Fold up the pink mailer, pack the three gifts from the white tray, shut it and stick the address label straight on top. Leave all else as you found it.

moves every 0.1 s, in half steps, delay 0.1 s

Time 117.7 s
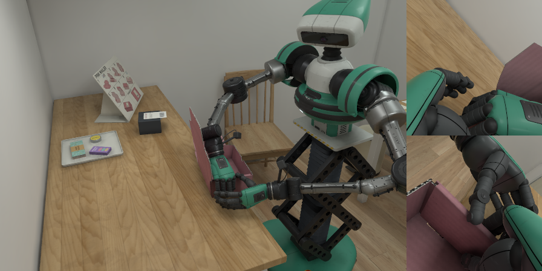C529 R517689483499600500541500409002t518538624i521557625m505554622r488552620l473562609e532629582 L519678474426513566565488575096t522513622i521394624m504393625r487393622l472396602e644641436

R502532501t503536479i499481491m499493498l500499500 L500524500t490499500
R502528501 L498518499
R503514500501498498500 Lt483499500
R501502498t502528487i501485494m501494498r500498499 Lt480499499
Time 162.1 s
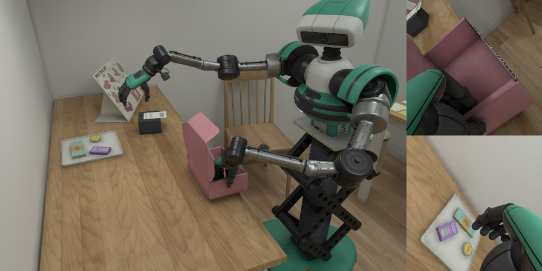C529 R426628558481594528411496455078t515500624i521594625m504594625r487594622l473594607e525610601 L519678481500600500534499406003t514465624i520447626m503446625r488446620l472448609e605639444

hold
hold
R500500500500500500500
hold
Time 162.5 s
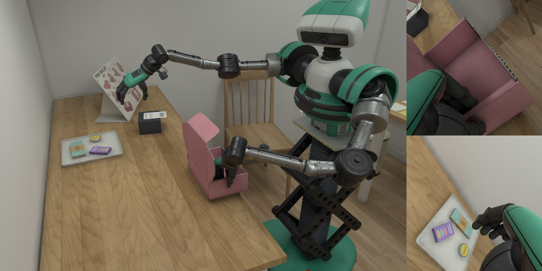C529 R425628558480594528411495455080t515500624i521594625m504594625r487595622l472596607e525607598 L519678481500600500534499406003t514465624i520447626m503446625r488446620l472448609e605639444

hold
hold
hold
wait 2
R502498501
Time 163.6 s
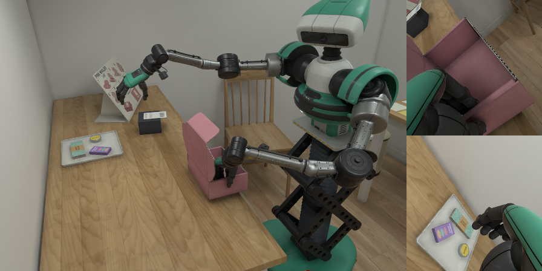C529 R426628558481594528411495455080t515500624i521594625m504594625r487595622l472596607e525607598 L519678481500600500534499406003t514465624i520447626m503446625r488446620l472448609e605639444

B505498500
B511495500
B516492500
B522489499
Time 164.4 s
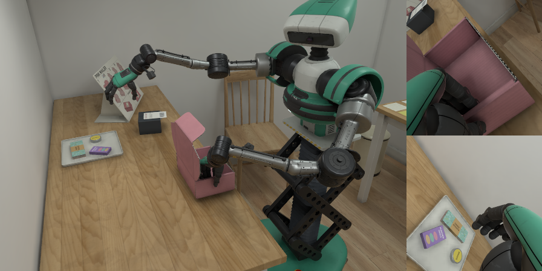C529 R412628559481594528411495455080t515499624i521594625m504594625r487595622l472596607e511607599 L505678483500600500533499406003t514465624i520447626m503446625r488446620l472448609e591639445

B539481499
B540481499
B540480500
B539481499
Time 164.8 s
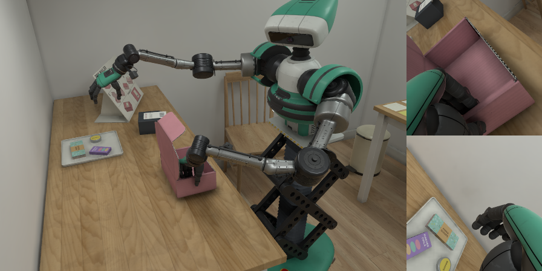C529 R395628561481594528411495455080t515499624i521594625m504594625r487595622l472596607e494607601 L488678484500600500533499406003t514465624i520447626m503446625r488446620l472448609e574639447

B537481499
B535483499
B531484500
Lt502464482r499501500l502502499 B527487499
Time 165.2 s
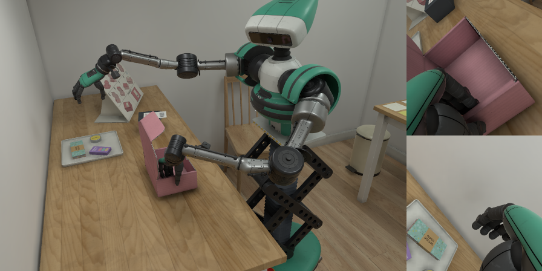C529 R378628563481594528411495456080t515499624i521594625m504594625r487595622l472596607e478607603 L471678486501600500533499406003t514465624i520447626m503446625r488446620l472448609e557639448

B523489499
B518492500
B512494500
hold
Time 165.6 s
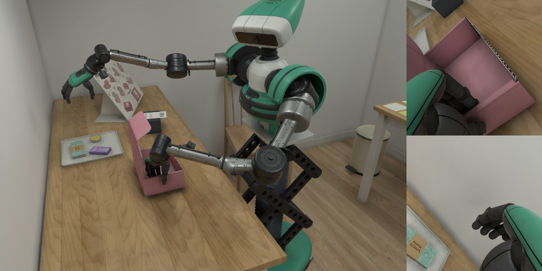C529 R367628564481594528410495456080t515499624i521594625m504594625r487595622l472596607e467607604 L460678487501600500533499406003t514465624i520447626m503446625r487446620l472447609e546639449

hold
Ll501501500
R503496500
hold
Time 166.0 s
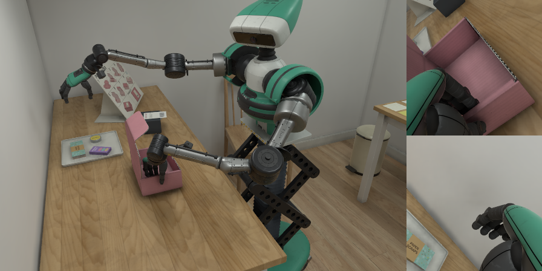C529 R366627565481594528410495456080t515499624i521594625m504594625r487595622l472596607e466607604 L459678487500600500533500406003t514465624i520447626m503446625r487446620l472447609e544639449

hold
hold
hold
L503508500
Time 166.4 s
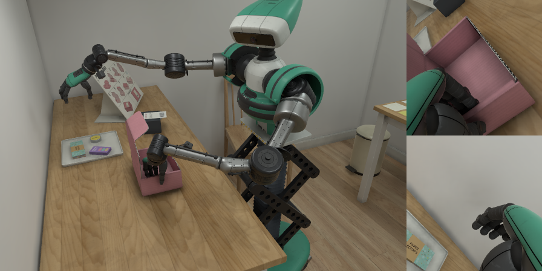C529 R366628565481594528410495456080t515499624i521594625m504594625r487595622l472596607e466607604 L459678487500600500533500406003t514465624i520447626m503446625r487446620l472447609e544639449

L502516501t501472488i499521489m501506497l500502499
L500516500t500490497i500508497m500502499r500501500l500501500
Lt500501500i500499500m500499500r500499500l500499500
Lt500501500i499499500r500498500l500498500
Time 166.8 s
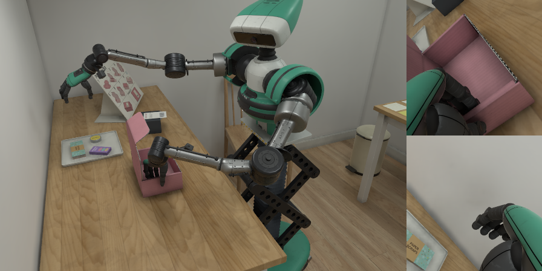C529 R366628564481594528410495456080t515499624i521594625m504594625r487595622l472596607e466607604 L459681487500600500533500406004t514466624i521447626m504446625r487446620l472448609e545640450

Lt500501500i499498500m500498500r500497500l500497500
Lt500501500i500498500m500497500r500497500l500496500
Lt500504500i500493500m500494500r500494500l499493500
Lt500509499i500488499m500489500r500489501l500487500
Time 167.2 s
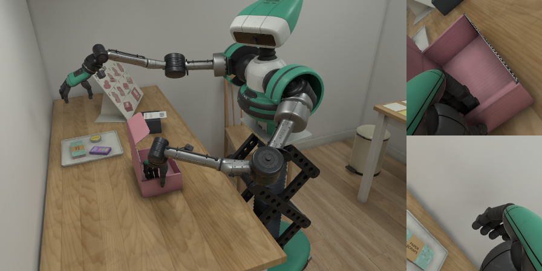C529 R366628564481594528410495456080t515499624i521594625m504594625r487595622l472596607e466607604 L459681487500600500533500406009t515468625i520444626m503444625r487443620l472444609e545640450

Li501488499m500489500r500489501
Lt500504500l500491500
Li501497500l501495500
hold
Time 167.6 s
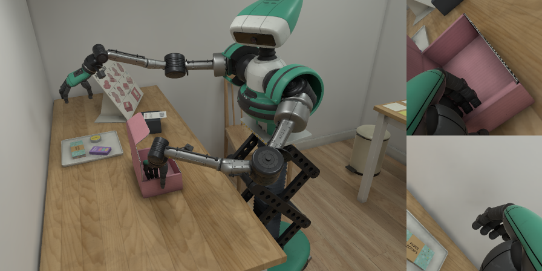C529 R366628564481594528410495456080t515499624i521594625m504594625r487595622l472596607e466607604 L459681487500600500533500406030t514476624i521431625m503432625r487432621l472431609e545640450

L504492501
L516456503500498500500
L531420500500494500500
L539420478500482503500
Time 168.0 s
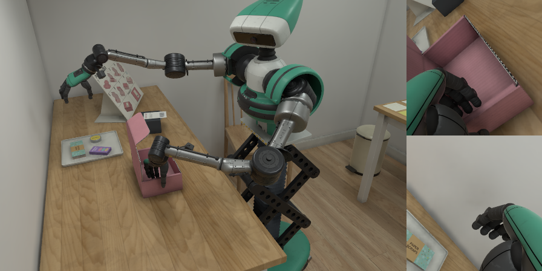C529 R366628564481594528410495456080t515499624i521594625m504594625r487595622l472596607e466607604 L460678487500600500533500406030t514476624i521430625m503431625r487431621l473428609e545639449

L543442452502470504500
L542464434505460504500
L538472433507460504500
L529472441512462502500
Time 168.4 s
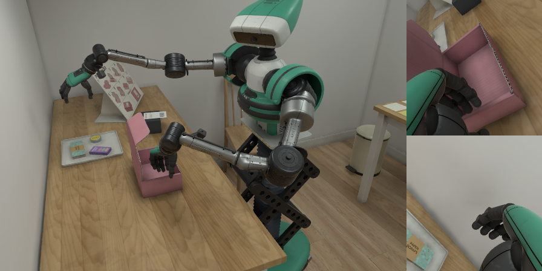C529 R366628565481594528410495456080t515499624i521594625m504594625r487595622l472596607e466607604 L468665480497600501550502413030t514476624i521430625m503431625r487431621l473428609e558635441

L517466452517464499500e551474480
L504460464524468494500
L493456474528472492500
L490454481531474494500
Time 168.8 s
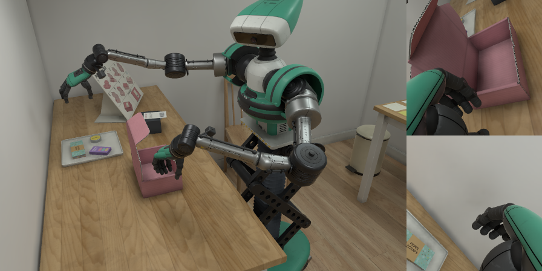C529 R366628565481594528410495456080t515499624i521594625m504594625r487595622l472596607e466607604 L472658470497599511570510430030t514476624i521430625m503431625r487431621l473428609e569630437

L490456481531474494500r500499500
L490456481532474493500
L489456483532474493500
L489456483532474493500
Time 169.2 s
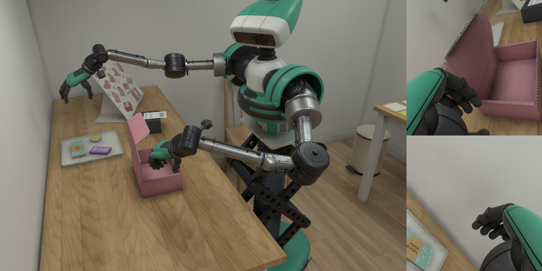C529 R366628564481594528410495456080t515499624i521594625m504594625r487595622l472596607e466607604 L470649467497595532582520447030t514476624i521430625m503431625r487430621l473428609e570630436

L490456484532474493500
L491458482532474493500
L491458482531474494500m501499500
L491456482531474494500
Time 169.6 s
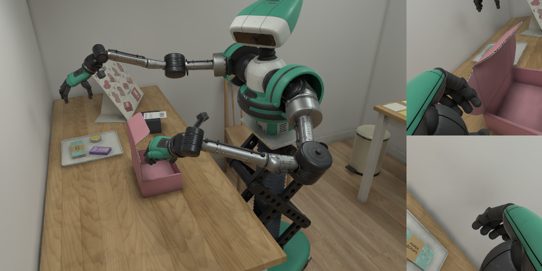C529 R366628564481594528410495456080t515499624i521594625m504594625r487595622l472596607e466607604 L468640464493586551591526468030t514476624i521430625m503431625r487430621l473428609e572629436

L490456484532474493500
L490456484532474493500
L490458484532476493500e514488496
L491458482531474494500
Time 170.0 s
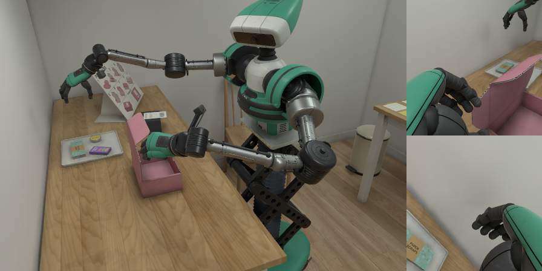C529 R366628565481594528410495456080t515499624i521594625m504594625r487595622l472596607e466607604 L465631461486573567596526491031t514476624i521430625m504430625r487430621l473428609e574628436

L493458484532474493500
L492458485532474493500
L492456485532474493500t501501500i500499500l500499500
L490456487531474494500
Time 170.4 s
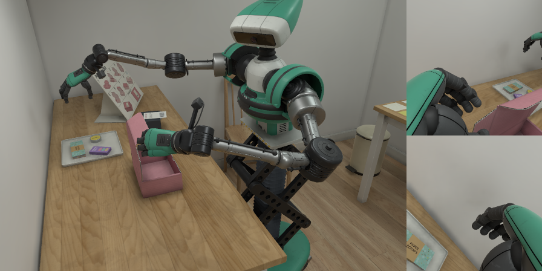C529 R366628564481594528410495456080t515499624i521594625m504594625r487595622l472596607e466607604 L463621458476557578597521514031t514476624i521430625m504430625r487430621l473428609e577625435

L493458486531474494500
L493458486531476494500
L493458486532474493500
L490456487532474493500
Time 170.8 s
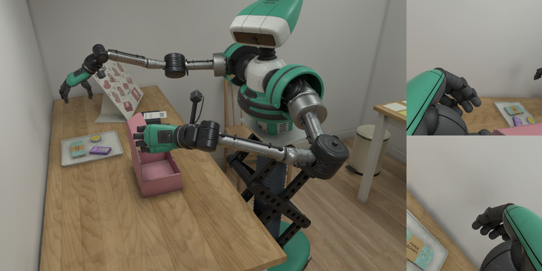C529 R366628564481594528410495456080t515499624i521594625m504594625r487595622l472596607e466607604 L461612456463541584593512535032t515477624i521430625m504430625r487430621l473428609e581623434

L492460488529476493500
L495474493518484497500
L498490499
hold
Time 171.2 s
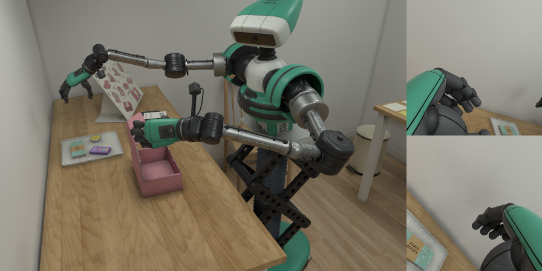C529 R366628564481594528410495456080t515499624i521594625m504594625r487595622l472596607e466607604 L459604453451527583586500550032t515477624i521430625m504430625r487430621l473428609e584619433

hold
R500504500 L500504500
R500514500e497522497 L500514500501500498500e497520500
R500530500e493544496 L498528499e493540499
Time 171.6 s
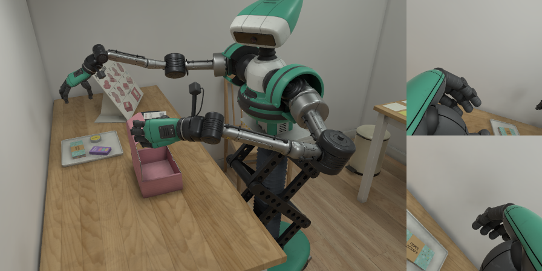C529 R366628564481594528410495456080t515499624i521594625m504594625r487595622l472596607e466607604 L459605453451526583586500551032t515477624i521430625m504430625r487430621l473428609e584619433

R498548499501500498500e490564497 L497546497e493556499
R496556499e489570501 L497554497e496562499
R497558500e487574503 L498558499e497562497
R500550500e489570504 L500548500e497556497
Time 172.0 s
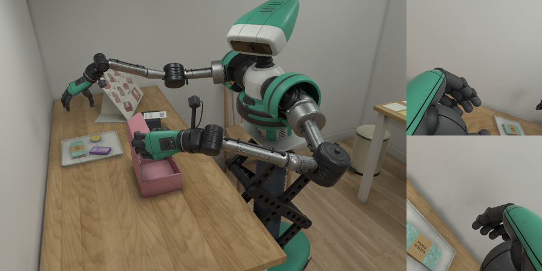C529 R366639564481594529410496456080t515499624i521594625m504594625r487595622l472596607e464619603 L458615453451526583586499551032t515477624i521430625m504430625r487430621l473428609e583629433

R502544501e487564503 L501542498500500500500e497552497
R502540501e487558503 L503538500e497548497
R500540500e487556503 L500540500e498546496
R500540500e486558501 L500540500e498546496
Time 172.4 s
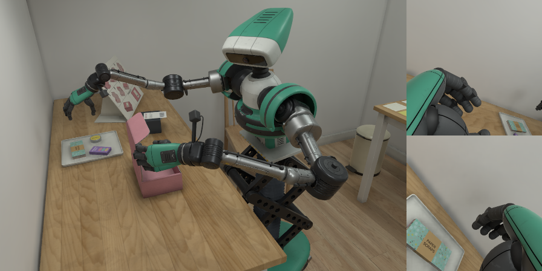C529 R366648564481594529410496456080t515499624i521594625m504594625r487595622l472596607e462632604 L458624453451526583586499551032t515477624i521430625m504430625r487430621l473428609e582640433

R500538500501500498500e486558501 L500538500e497546495
R500542500e486564501 L500542500e497552495
R501542498e484568500 L501544498e495558496
R501546498e486572501 L501546498e495564496
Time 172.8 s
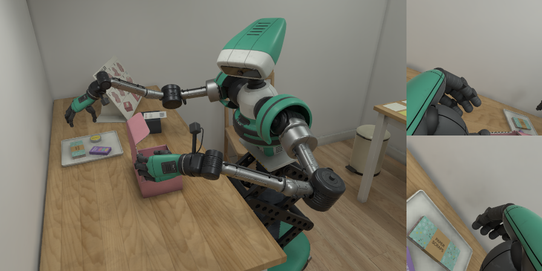C529 R365656564482594529410496456080t515499624i521594625m504594625r487595622l472596607e459644605 L458632453451527583586499551032t515477624i521430625m504430625r487430621l473427609e582649432

R502544501e484572500 L503544500e494568498
R502540501e486572498 L503540503e490572499
R502528501499500502500e483566496 L504532501e487574500
R503512500e485550493 L504516501e484564500
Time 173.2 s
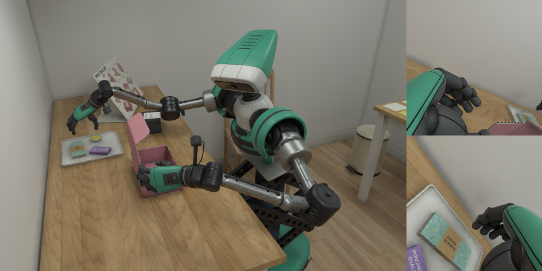C529 R366665564482594529410496456080t515499624i521594625m504594625r487595622l472596607e456659605 L458641453451527583586499551032t515477624i521430625m504430625r487430621l473427609e581662432

R504500501e492526494 L504502501500500503500e486544501
R503492500 Le492520504
hold
R502504501500500500500
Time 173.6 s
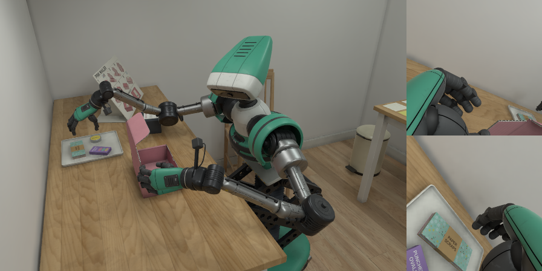C529 R366665564481594528410495456080t515499624i521594625m504594625r487595622l472596607e454666604 L459642453451526583586500551032t515477624i521430625m504430625r487430621l473427609e578672432

R500508500
hold
R483514501
R455538507
